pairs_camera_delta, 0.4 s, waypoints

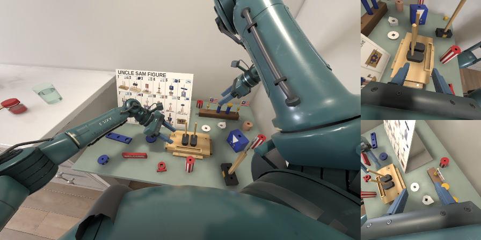R 205 -105 579, -52 42 75, 40 -65 65, 68. L -40 71 552, 73 56 40, -16 70 -69, 57. Base. Head -26 45. Camera 532, 0 -70 -71

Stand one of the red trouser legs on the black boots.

R: position x=+0 y=+0 z=+0 | L: position x=-21 y=+37 z=-71 rotation rx=+0.3 ry=+3.2 rz=+4.7 grip=-3 | base forward=+0 left=+0 turn_left=+0.0
